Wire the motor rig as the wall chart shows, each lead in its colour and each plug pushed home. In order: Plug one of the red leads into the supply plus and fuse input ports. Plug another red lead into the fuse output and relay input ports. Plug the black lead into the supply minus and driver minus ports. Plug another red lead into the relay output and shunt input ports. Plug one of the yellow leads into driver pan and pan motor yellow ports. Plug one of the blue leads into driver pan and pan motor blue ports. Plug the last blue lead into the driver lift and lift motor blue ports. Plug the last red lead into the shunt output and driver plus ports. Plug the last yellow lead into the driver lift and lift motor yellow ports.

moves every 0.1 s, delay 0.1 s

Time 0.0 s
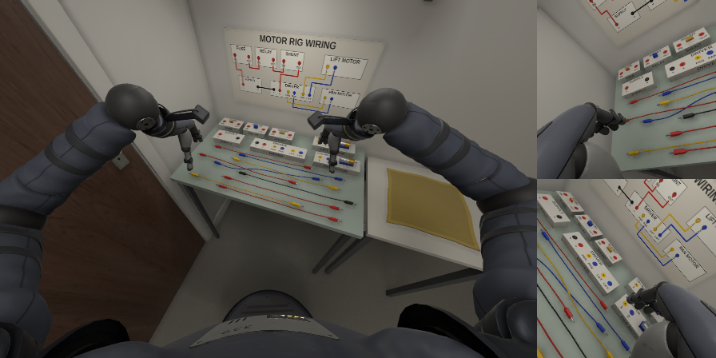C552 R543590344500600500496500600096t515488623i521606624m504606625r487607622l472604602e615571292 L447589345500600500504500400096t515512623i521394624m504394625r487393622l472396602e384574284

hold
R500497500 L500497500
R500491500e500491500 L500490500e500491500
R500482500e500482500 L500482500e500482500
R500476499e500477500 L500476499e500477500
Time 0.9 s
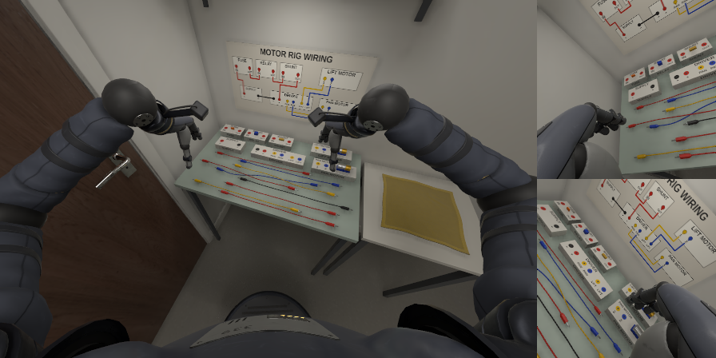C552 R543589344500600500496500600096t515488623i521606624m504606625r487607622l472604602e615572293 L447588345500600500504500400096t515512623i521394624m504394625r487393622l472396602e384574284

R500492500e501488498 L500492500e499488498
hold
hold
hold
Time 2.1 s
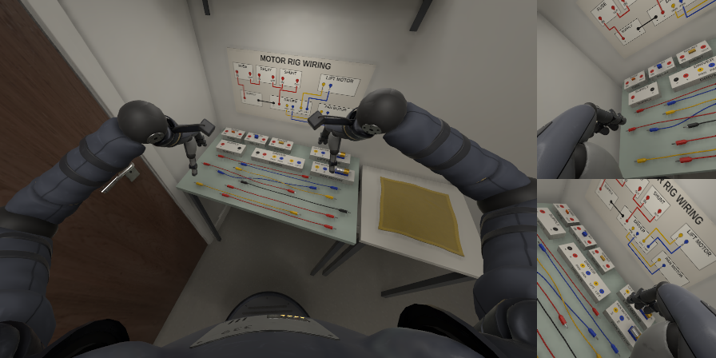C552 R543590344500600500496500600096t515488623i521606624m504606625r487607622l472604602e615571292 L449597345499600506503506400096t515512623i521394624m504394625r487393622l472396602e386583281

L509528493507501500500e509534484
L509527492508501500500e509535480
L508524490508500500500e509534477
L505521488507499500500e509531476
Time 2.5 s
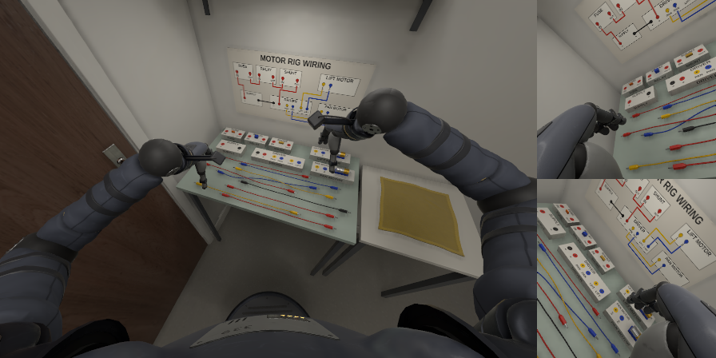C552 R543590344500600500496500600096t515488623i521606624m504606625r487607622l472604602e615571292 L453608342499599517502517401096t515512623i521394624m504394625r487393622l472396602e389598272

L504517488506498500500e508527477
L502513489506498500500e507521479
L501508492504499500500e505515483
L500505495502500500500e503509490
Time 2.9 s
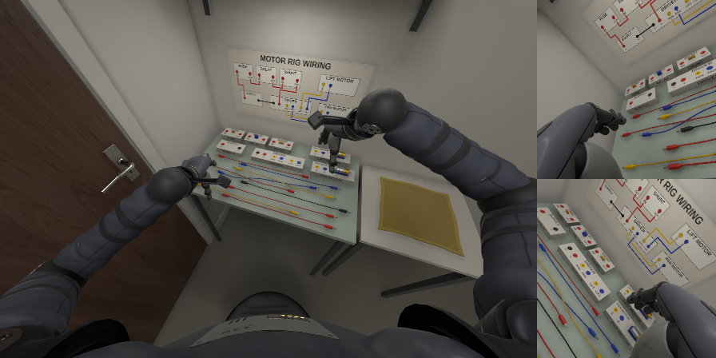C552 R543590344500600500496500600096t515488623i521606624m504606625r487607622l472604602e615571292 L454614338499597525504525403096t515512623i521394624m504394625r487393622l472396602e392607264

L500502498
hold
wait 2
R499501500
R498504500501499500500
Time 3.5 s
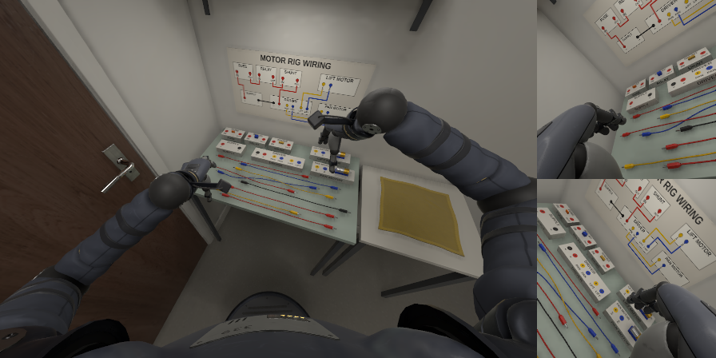C552 R543590344500600500496500600096t515488623i521606624m504606625r487607622l472604602e615571292 L454614338499597526504526403096t515512623i521394624m504394625r487393622l472396602e392608263

R496510501503499500500e496513498
R495515501504499500500e495522496
R493519501505498501500e494528493
R492522500506498501500e493532490
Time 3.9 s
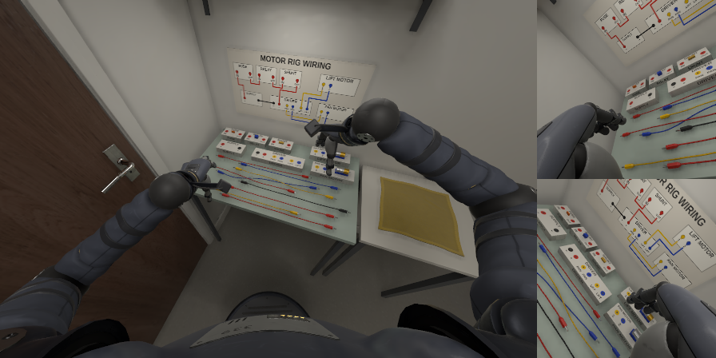C552 R541595345500600504494496600096t515488623i521606624m504606625r487607622l472604602e613579291 L454615338499597526504526403096t515512623i521394624m504394625r487393622l472396602e392608263

R492524498507498501500e492535486
R493524497508499501500e493536482
R495523495508500500500e491536480
R497521494507501500500e491534478
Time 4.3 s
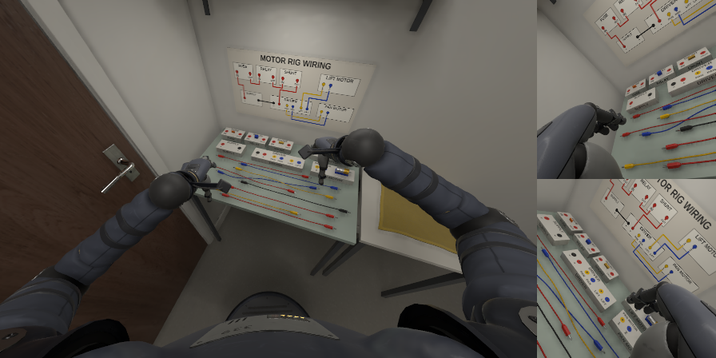C552 R538606344498599516492484598096t515488623i521606624m504606625r487607622l472604602e610594283 L454615338499597526504526403096t515512623i521394624m504394625r487393622l472396602e392608262

R499519493506502500500e493530477
R501516493506502500500e494526477
R503512494505502500500e495521479
R503508495503502500500e496514484
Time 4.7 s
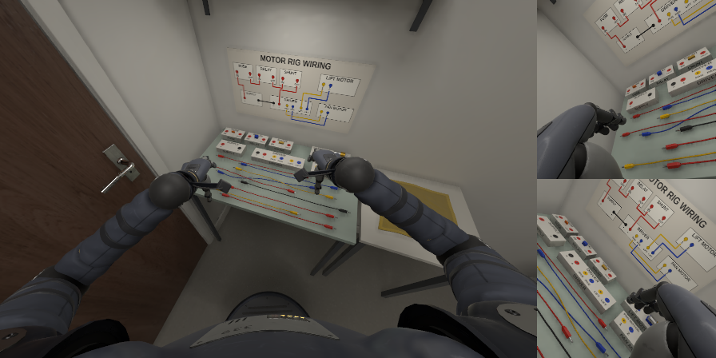C552 R538613342498597524494476597096t515488623i521606624m504606625r487607622l472604602e607606274 L454615338499597526504526403096t515512623i521394624m504394625r487393622l472396602e392608263

R501505497e497508491
R500502499
hold
hold
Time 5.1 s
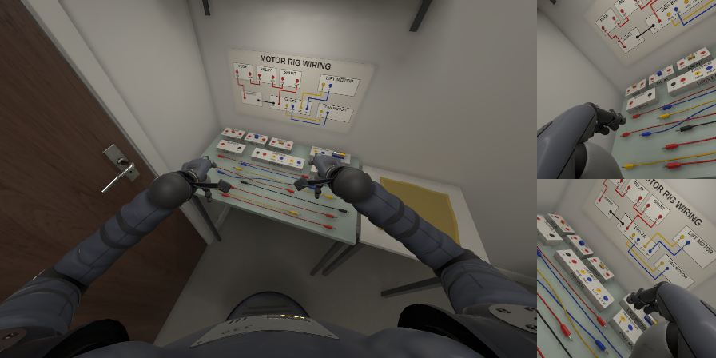C552 R539615341499597525496474597096t515488623i521606624m504606625r487607622l472604602e606608272 L454615338499597526504526403096t515512623i521394624m504394625r487393622l472396602e392608263

Le506507498
Le517518493
Le526526489
Le531527487
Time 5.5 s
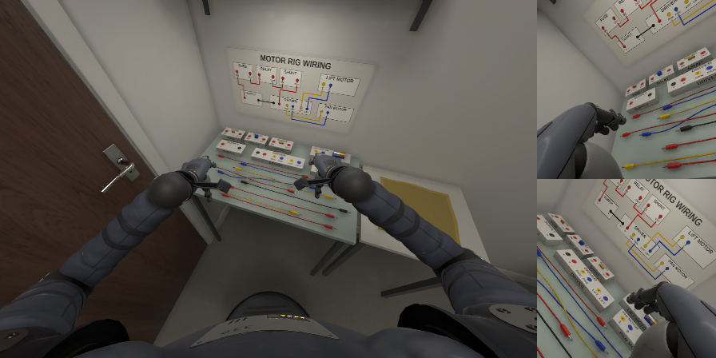C552 R539614341499597525496475597096t515488623i521606624m504606625r487607622l472604602e606608272 L454614338499597526504526403096t515512623i521394624m504394625r487393622l472396602e398614260

Le534526487
Le537525488
Le539523489
Le532516491
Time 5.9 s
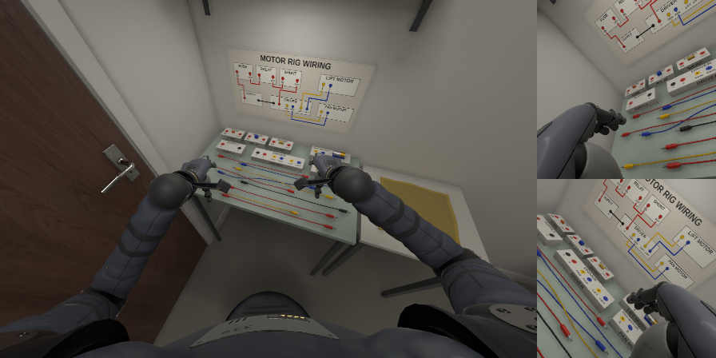C552 R539614341499597525496475597096t515488623i521606624m504606625r487607622l472604602e606608272 L454614338500597526504526403096t515512623i521394624m504394625r487393622l472396602e414625255

hold
hold
hold
R500500500 B500500502
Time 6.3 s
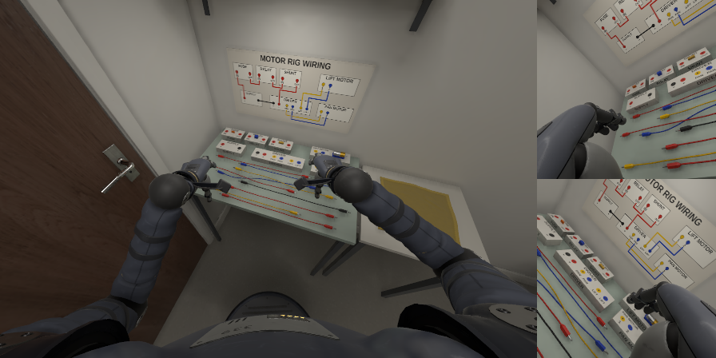C552 R539615341499597525496475597096t515488623i521606624m504606625r487607622l472604602e606608272 L454615338499597526504526403096t515512623i521394624m504394625r487393622l472396602e418627253

B503500510
B507500526
R499500501 L499501501500499500500 B511500543
R497501502 L497501501 B514501557
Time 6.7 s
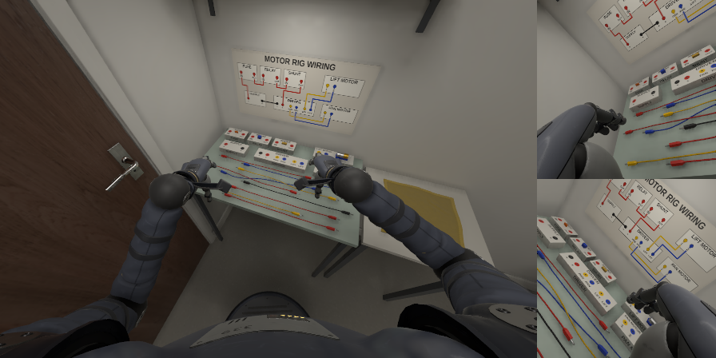C552 R539614341499597526496474597096t515488623i521606624m504606625r487607622l472604602e605608275 L454614338499597526504526403096t515512623i521394624m504394625r488393622l472396602e416627253

B516501565
B516501566
B515501563
B514501555
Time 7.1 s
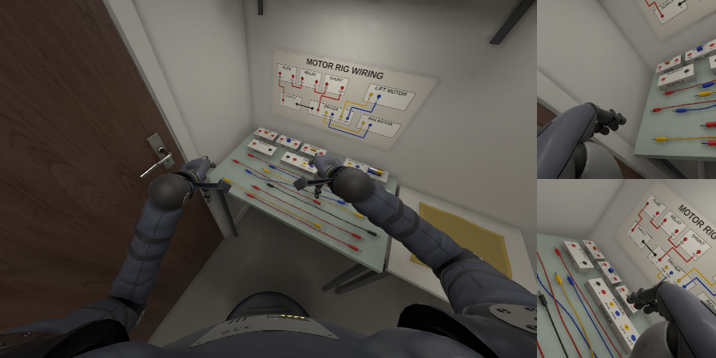C552 R539615341499597525496475597096t515488623i521606624m504606625r487607622l472604602e605608275 L454615337499597526504526403096t515512623i521394624m504394625r487393622l472396602e417627252

B511501543
B507500526
R501499499501500500500 L501500500 B504500509
R502499498 L502499499 B509500495
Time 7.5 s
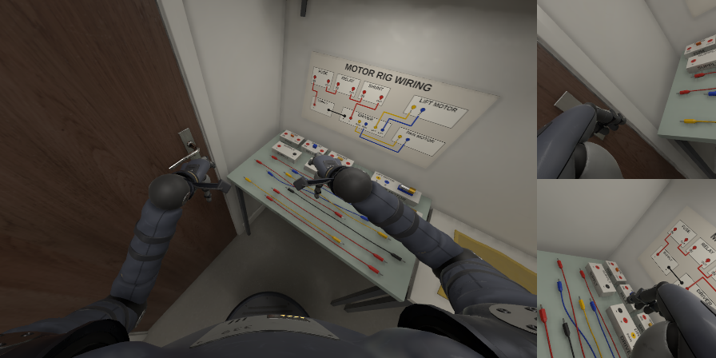C552 R539615341499597526496474597096t515488623i521606624m504606625r487607622l472604602e607608271 L454615337499597526504526403096t515512623i521394624m504394625r487393622l472396602e418627253

B521500485
B534499477
R501503506 L501503506 B546499471
L501503505 B555499467
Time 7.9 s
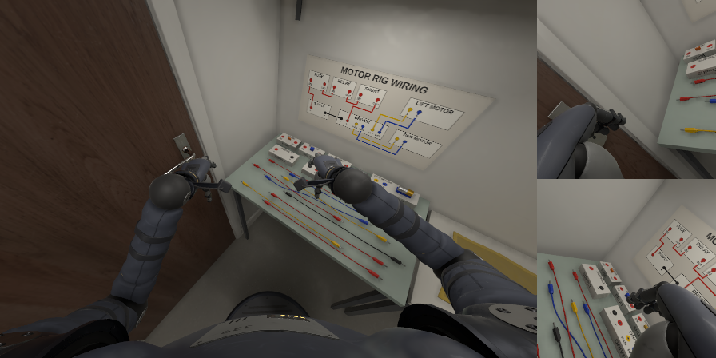C552 R539614342499596526496474596096t515488623i521606624m504606625r487607622l472604602e607608274 L454614338499597526504526404096t515512623i521394624m504394625r487393622l472396602e418627258

B560498464
L501500500500501500500 B562498460
B562498462
B559498465
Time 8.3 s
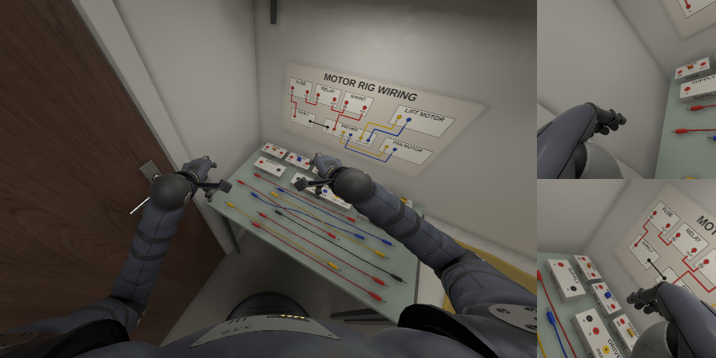C552 R539615341499597526496474596096t515488623i521606624m504606625r487607622l472604602e607608273 L454615338499597526504526403096t515512623i521394624m504394625r487393622l472396602e418627258

B552498468
B542499474
L500498497 B531499482
L499497496 B518500490
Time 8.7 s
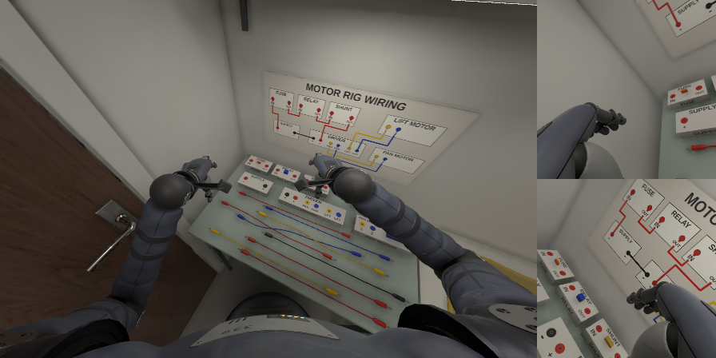C552 R539615341499597526496474597096t515488623i521606624m504606625r487607622l472604602e606608270 L454615337499597525504525403096t515512623i521394624m504394625r487393622l472396602e418626252

R499498497 B506500493
B499500484
L500499497 B499500465
R502500499 L502500499 B500500449
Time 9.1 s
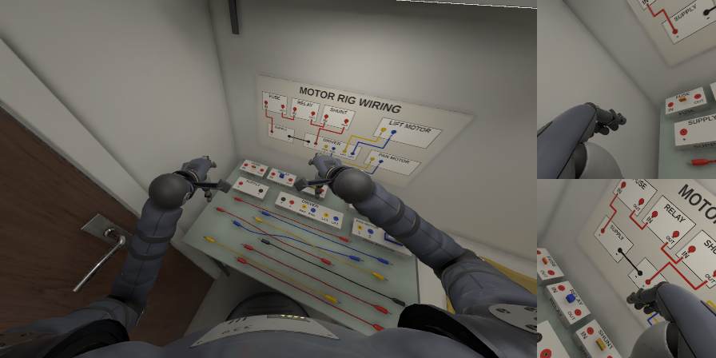C552 R539614341499597526496474596096t515488623i521606624m504606625r487607622l472604602e607608272 L454614338500597526504526404096t515512623i521394624m504394625r487393622l472396602e418627254

R503501501 L503501502 B500500444
B500500449
B500500463
B500500483
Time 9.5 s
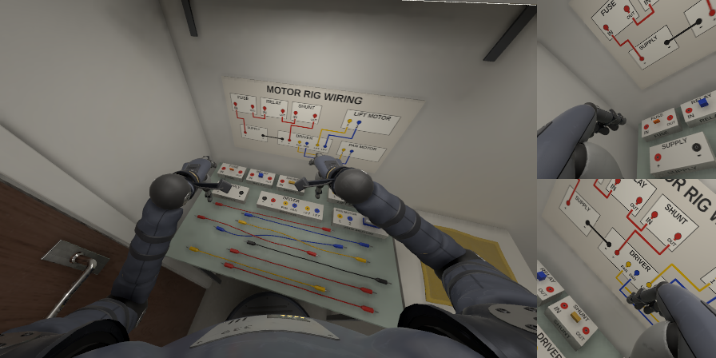C552 R539615341499597526496474596096t515488623i521606624m504606625r487607622l472604602e607608270 L454615338499597526504526403096t515512623i521394624m504394625r488393622l472396602e418627254

R497500500 L497500499
hold
R499500501
hold
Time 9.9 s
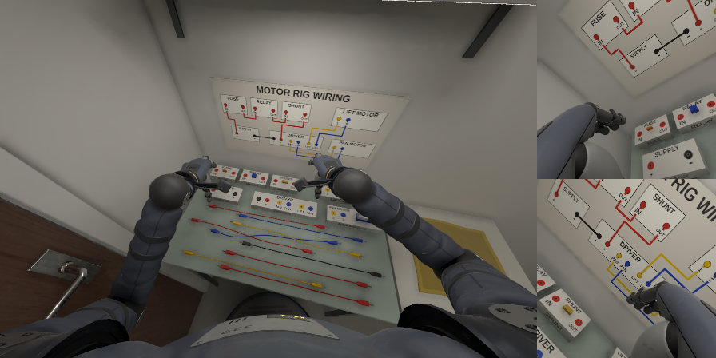C552 R539615341499597526496474596096t515488623i521606624m504606625r487607622l472604602e607608271 L454615338499597526504526403096t515512623i521394624m504394625r487393622l472396602e418627253

hold
hold
Li498500500m500512501r500507501l500501501
Li496500500m500543488r500533498l501518507
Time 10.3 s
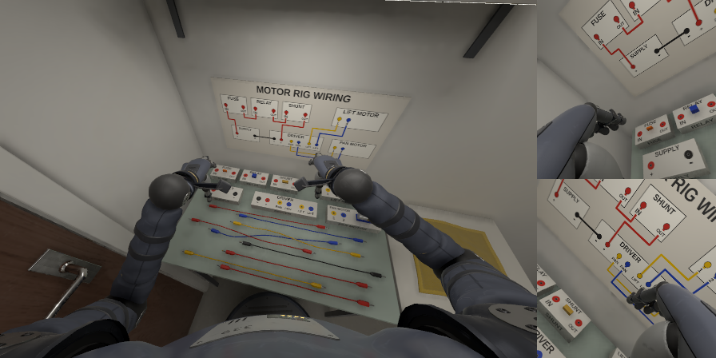C552 R539615341499597526496474596096t515488623i521606624m504606625r487607622l472604602e606608271 L454615338499597526504526403096t515512623i521394624m504396626r488395622l472396602e417627253

Li495500500m501558464r501561474l505549500
Lm502544455r502555453l507562474
Li498500500m502520466r500530452l505543454
Lm501505485r500508472
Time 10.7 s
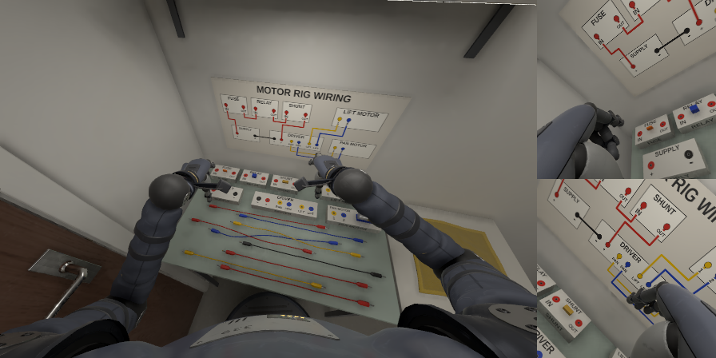C552 R539615341499597526496474596096t515488623i521606624m504606625r487607622l472604602e606608271 L454615338499597526504526403072t515512623i516396624m505454586r488458587l478456591e417627253

Lm500502493r501501488l501501482
Lm500500495r501500495l501500497
Rm500499500 Ll501500498
Ri498500500m500488501r500494501l500499501 Ll500500498
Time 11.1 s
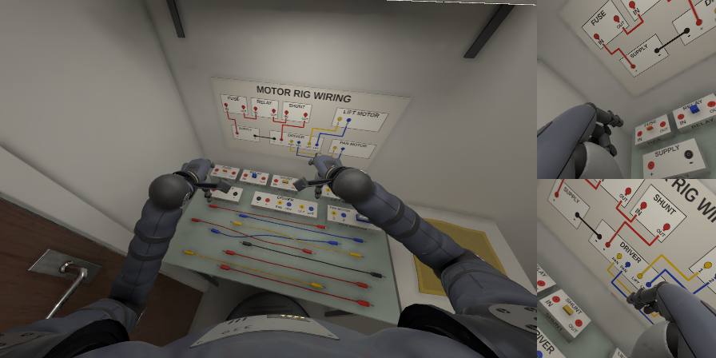C552 R539615341499597526496474596096t515488623i521606624m504606625r487607622l472604602e606608271 L454615338499597526504526403071t515512623i515394624m506456575r490460567l479461563e417627253

Ri496500500m500457488r500467498l502482507
Ri495500500m501442464r502438474l505451500 Ll500500498
Rm502456455r502445453l507438474
Ri498500500m502480466r503470452l505457454
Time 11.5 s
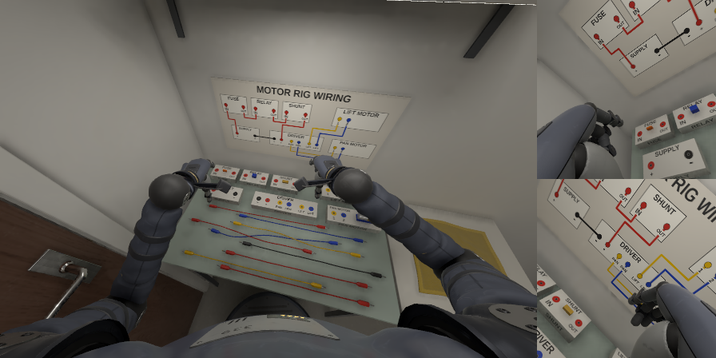C552 R539615341499597526496474596076t515488623i517605624m505553602r487555609l474568608e606608271 L454615338499597526504526403071t515512623i515394624m506456574r490460566l479461561e417627253

Rm501496485l503484459 Ll500500499
Rm501498493r500499491l500499480
Rm500500495
R499502498499500499500t500507501i500493501r500500496l500501498 L498502499499500501500t500493502i500507502
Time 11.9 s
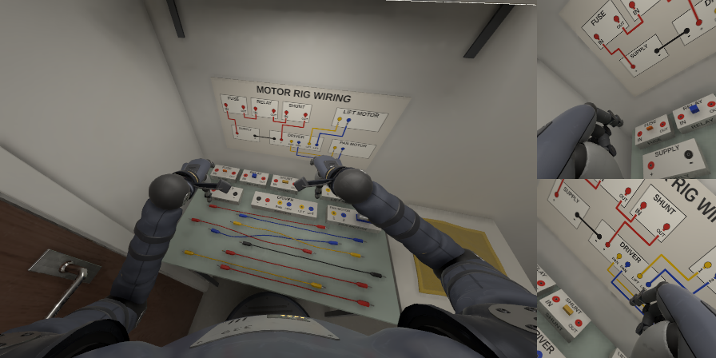C552 R539615341499597526496474596072t515488623i515605624m506543577r490540570l478538561e606608271 L454615338499597526504526403071t515512623i515394624m506456574r490460566l478461560e417627253

R498506494498501496500t500512501i500489501 L495507498498499504500t500488501i500511501
R497511489497503492500t500512501i500488501 L492514498497498508500t500489501i500511501
R495517484496504488500t500511498i499486492 L487521497496497511500t500490499i500512495
R493522480495505485500t500511491i500486486l501500500 L484526495495496514500t500491495i500512488
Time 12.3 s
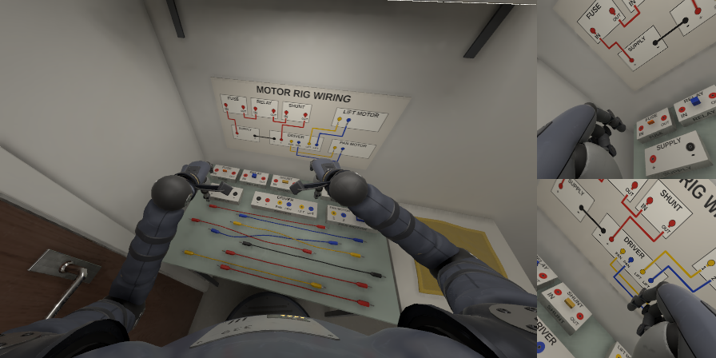C552 R538618338508597523497477597053t515500624i515593625m506544574r490540566l478539560e602610273 L451619337491597522503523403054t515501625i516407625m506456574r490460566l478461560e416626252

R493525477494505483500t501513483i501488483 L482530494494496516500t500489488i501513483
R493524478494505483500t500510485i501490490 L483529494493496515500t501489483i501510487
R494520481495504486500t500511490i501490496 L486524495494497513500t501490487i501510494
R494517484496503489500t500511496i501490499e478514497 L490519496496497511500t501488493i501510499
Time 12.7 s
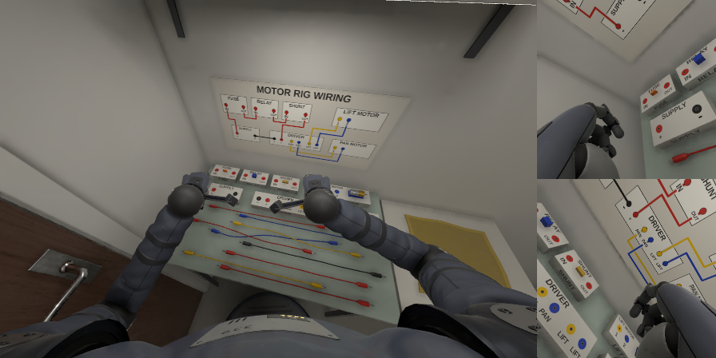C552 R536628328532594514499486599029t516515608i516575608m506544574r490540566l479539560e593615276 L443631334469594512505515401031t516486611i516423608m506456574r490460566l478461560e413626249

R495518483496503489500t502510499i501495500e462534468 L491519496496497510500t500490498i501511500
R494525476495505486500t502509500i501495500e450543447 L489523494495497512500t501489499i501505500
R493532467494506484500t501506500i501495500e451534443 L486528493494496515500t500496500i500501500
R492536462494506483500t499495500i500497499e462522449 L485531492493496517500t500501499i501504498m500500499r500500498l501499499
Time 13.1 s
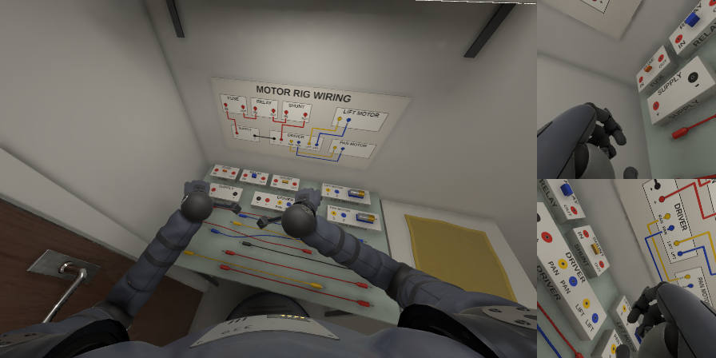C552 R534639317552586503504493600011t518528607i518566608m506544574r490540566l479539560e575629258 L437642331450586503508508401012t517473607i518434608m506456574r490460566l478461560e413626248

R492538461494505484500t499501498i501492497m500500498r500501498l500500498e470514454 L487531492493496517500t500503500i500502500m500500501r500500499l501500500
R493537467495504486500t500501500i500499500m500499500r500501500l500499500e475509458 L490530494494496515500t501498500m500500501
R495533474497503489500t501503500m500500501e478505461 L493528495495497511500r500500501
R497527485498502493500i500502501m500500501r500500501l500500501e482503470 L496525497497498507500t500497500i500501500
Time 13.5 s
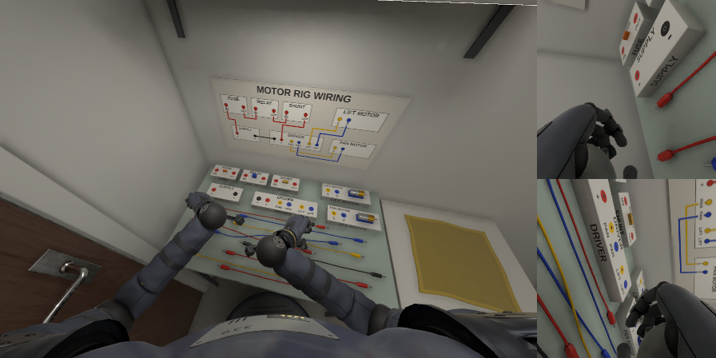C552 R532654302568573494510499599009t517529606i518563607m506543574r490541566l479539559e563634239 L431654328432573492513501401011t518473607i518435608m506456575r490460566l479461560e414627247

R498521495499501497500t501504498i501495498m500500498r500500498l500501499e487501479 L499520499499499504500t500495498i501506498m500500498r500499499l500500499
R500512500499500499500t500502500i500501500m500501500r500499500l500501500e493500490 L500511500t500498500i499500500m500500499r500499500l500499500
R501505500m500500501 Li500499500
Rr500500501l501500501 L500500500t500501501m500500501r500500501l500500501
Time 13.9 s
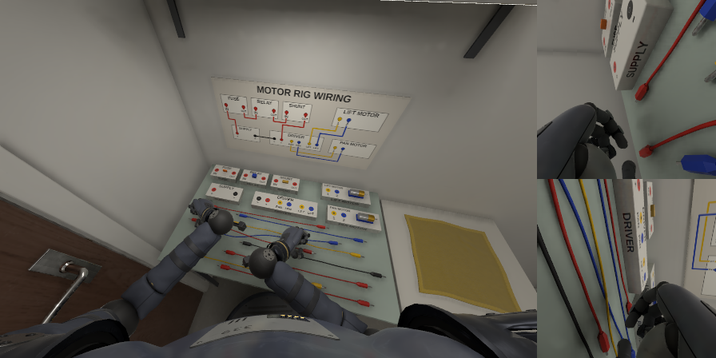C552 R532660301570571492511500599007t518531606i518562607m506544573r490540566l478539559e560634234 L431660328430571491514500401007t518469606i518438607m506457573r490459566l479461559e415627247

Li500499500
hold
hold
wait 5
R500506500 L501507500
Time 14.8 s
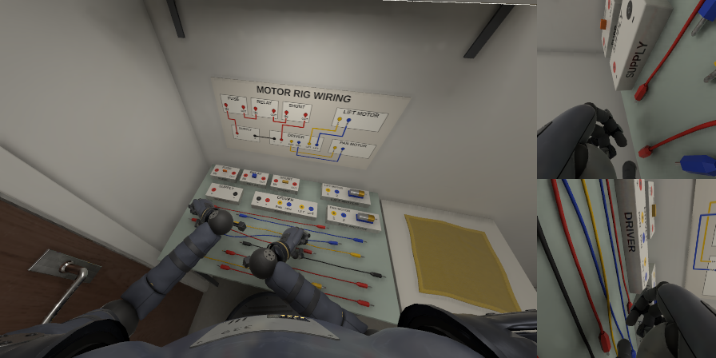C552 R532660301570571492511500599008t518531606i518564607m506543575r490540566l479539560e560634234 L431660328430571491514500401009t518470607i518436608m506457574r490459566l479461560e415627247

R500513500 L501514500499499500500
R501517500500499500500 L501517500
R501517499t500504500i500496500 L501516501t500496500i500504500
R501514499t500505500 L501514500t500495500i500505500
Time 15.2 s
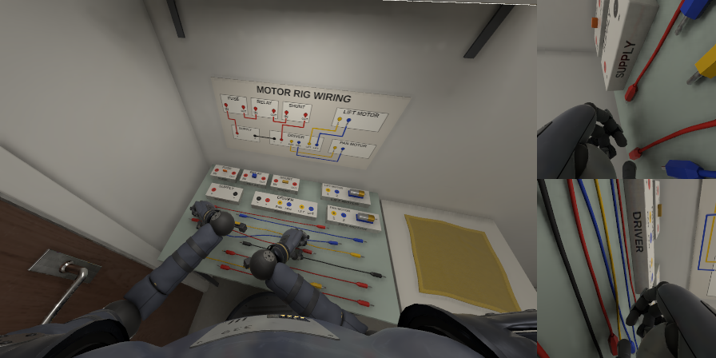C552 R532666301570571493510500600007t518531606i518563607m506543575r490540566l479539560e561634233 L431666328430570489515499401008t518470607i518437608m506457574r490459566l479461560e417628247

R500511500i500495500 L500511500
R500506500i501495500 L500506500i501505500
Lt500499500i500505500
Rt500501500i500495500 L500502500t500498500
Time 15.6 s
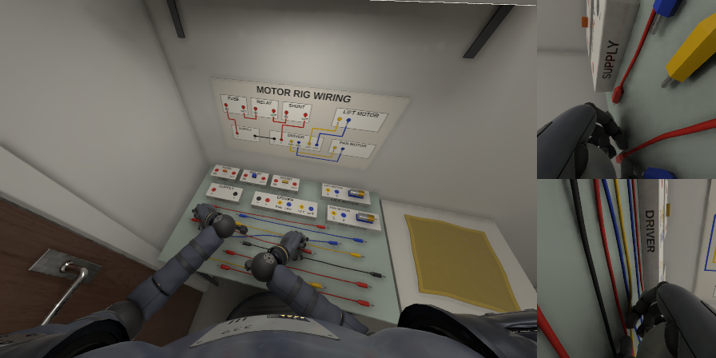C552 R532669301570571493510500600000t517536606i519559608m506543575r490540566l479539560e561634233 L431669328430571490515500401001t517465607i518442608m506457574r490459566l479461560e418628247

R500503499t500502500i500495500 L500503500500500500500i501505500
R500503499 Lt501497500i501505500
Rt500503500i500495500 L500502499t501497500
Lt500497500i500505500
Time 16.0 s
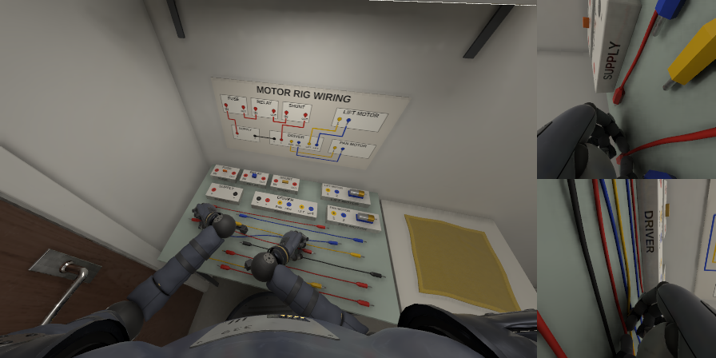C552 R532669301570571493510499599000t517538606i519556608m506543574r490540566l479539560e561634233 L431669328430571490515501401000t518463607i519446608m506457574r490459566l479461560e418628247

R500502498i500495500 Lt500496500
R499498498499501499500t501504500i501495500 L500498498499502500500t500496500i501505499
R499492497499502499500 L500491497499505500500t500495500
R498484498500503500500t501505500i501495499 L501483497500507500500t500497499i501503499
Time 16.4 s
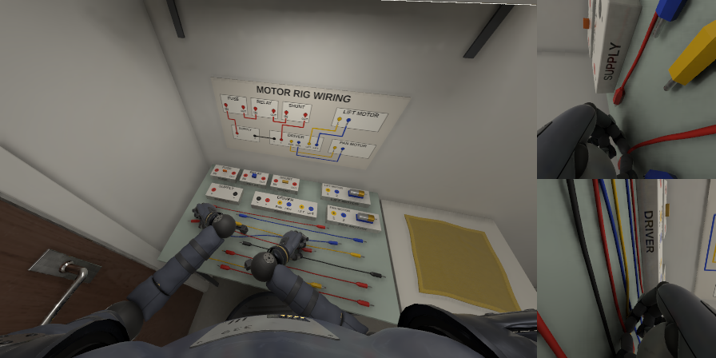C552 R532668301570571492511500599000t517539607i519553609m506543574r490540566l479539560e560634233 L431668328430571491513500401000t518461608i519448609m506457574r490459566l479461560e416628246

R497479498500504500500t500502498i500498498 L502480497500507500500t500496497i500504497m500500499r500500499l500500499e485494498
R498482499500504500500t501505497i501495497m500500498r500500498l500500499 L502483497500507500500t501494496i501506496m500500497r500500497l500500497
R498487500t501508495i501493495m500500497r500500497l500500497e491500499 L501487499500505500500t501492495i502508495l501500497
R499493500i501492495m500500497e494500497 L501493500m500500497r500500497
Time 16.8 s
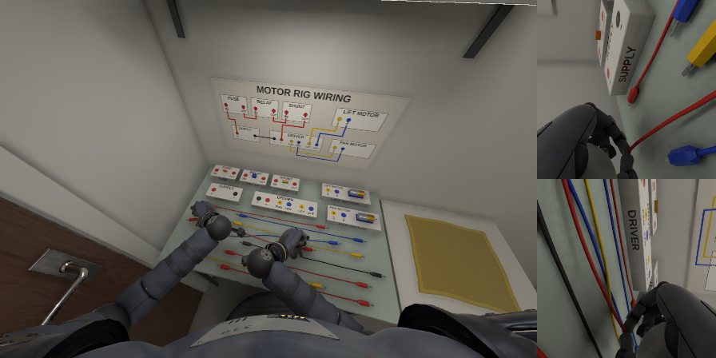C552 R531660300570571489516500599000t518539607i519552608m506543573r490540565l479539559e557634233 L432660327429571498502500400000t518461607i520448609m506456572r490460564l479461558e411626245

Rm500500497r500500497l501500497 L500497500500501500500m500500497r500500497l501499497
Rm500500497r500500497 Li497505497m500500497
Rm500500497l501501498 Li496504497m500500497r500500497l500500498
Rm500500497r500500497l500500498 Lm500500497r500500497l500500498
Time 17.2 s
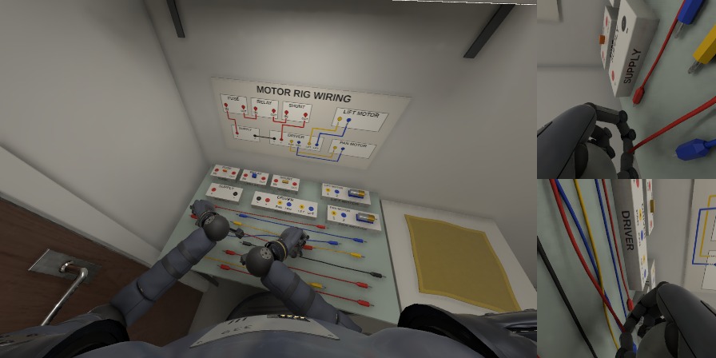C552 R531659300570571489516500599000t518540607i519552608m506543570r490540562l479540556e556634232 L432659327430571499501500400000t518460607i523450608m506456569r491460561l479460555e410626245

Rm500500497l500500498 Li499506496m500500497l500500498
R500500500500501500500m500500497r500501497l500500498 Lm500500497r499499497l500499498
Rm500500497l500501498 Lm500500497l500499498
Rm500500497r500501498l500501498 Lm500499498
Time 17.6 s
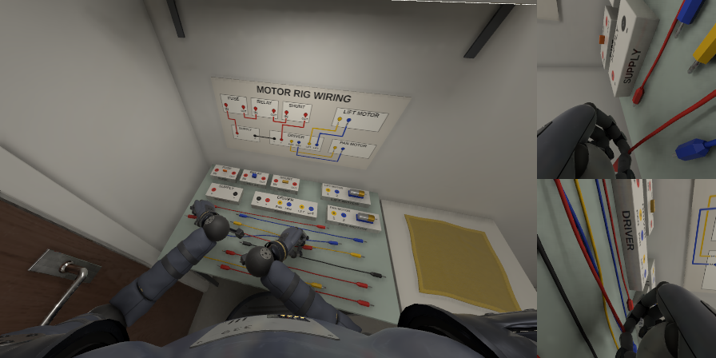C552 R531659300570571488517500599000t518540607i519552608m507544565r490541558l478540553e556634232 L432659327430571499501500400000t515460607i519449608m506456564r490459557l479459552e410626245

R500499501500499501500t501510494i502491494m500501498r500501499 L500499500t503490495i502509494r500499499l500499499
R499496502500499503500t502515490i503486491r500501499l500501499 L500496501501499498500t504486491i503514490r500498499
R498491504500498507500t502517489i503485490 L501493501502498494500t505484490i504515489
R496486508499497511500r499501499 L501489501503497491500
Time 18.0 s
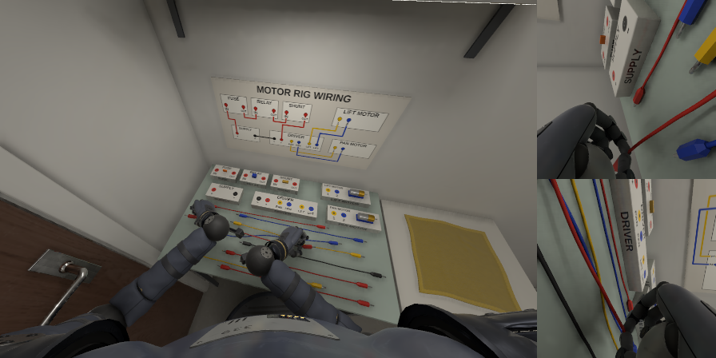C552 R530658300567573489516501599000t518540607i519552608m507544563r490541557l478541552e556634232 L432658327431573499502501400000t515460607i519449608m506455563r490458556l478458551e410626244

R495483510499496514500i503485489 L501485502503496489500
R493481512499496516500m500501499r500501499 L502482503504496487500m500499499
R493481512499496518500r500501499 L502481503504496485500
R493480513499496518500 L501481503504495485500
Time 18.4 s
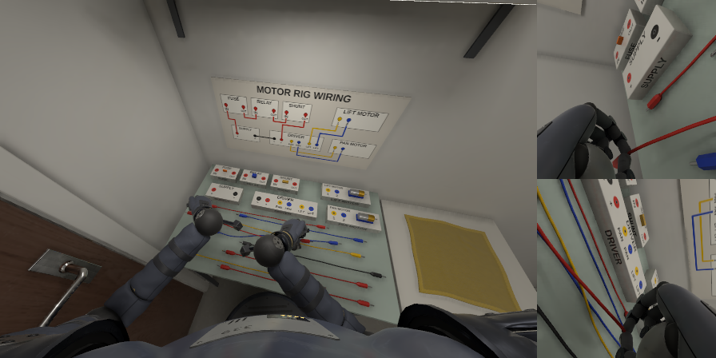C552 R526650306548588491509506599000t518540607i519552608m507545563r490543556l478542551e556634233 L433651328448585500509506401000t515460607i519449608m506455563r490457556l478458551e410625243

R493480513499495518500 L501481503504495485500
R491480514499495518500 L502482502505495485500
R489481514499495518500 L502482502505495485500
R485482515499496518500e496499518 L503483503504495485500
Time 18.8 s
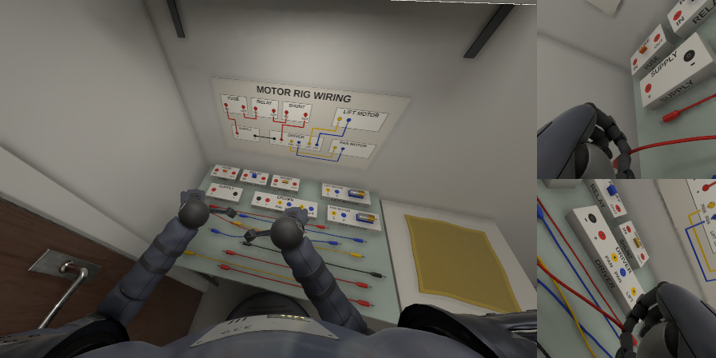C552 R522643311526596492501508600000t518540607i519552608m507545562r490543556l478542551e552634237 L435644329465594503517509402000t515460607i519449608m506455562r490457556l478458551e410626242

R480484517499496517500e500499525 L503483503504495485500
R473486521499495517500e502498531 L503484503504495485500
R466489522499495517500e505496535 L503485503505495485500
R460492523499496516500e507494538 L503486503505496485500
